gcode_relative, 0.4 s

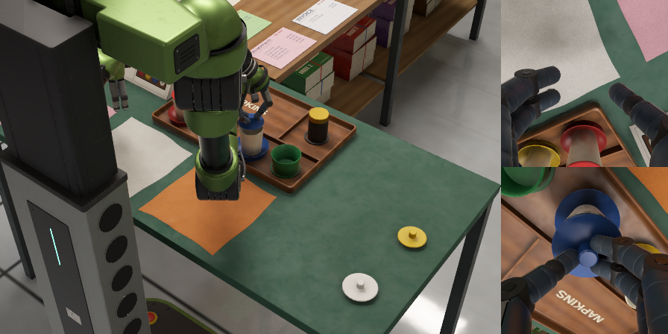R 482 -11 906, 0 0 -100, -75 66 0, 8, tips 0 -12 145, 12 14 146, -12 12 146. L 322 326 903, 0 0 -100, 58 81 0, 44, tips 0 31 146, 12 -30 147, -12 -30 147. Base. Camera -771 -979 2168, 58 45 -67, 61 -79 -1

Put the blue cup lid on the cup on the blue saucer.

T1 G91 G1 X0.1 Y0.0 Z-7.6 A0.0 B0.1 C0.5 S0.0
T2 G91 G1 X0.0 Y0.0 Z0.0 A0.0 B0.0 C0.0 S44.2
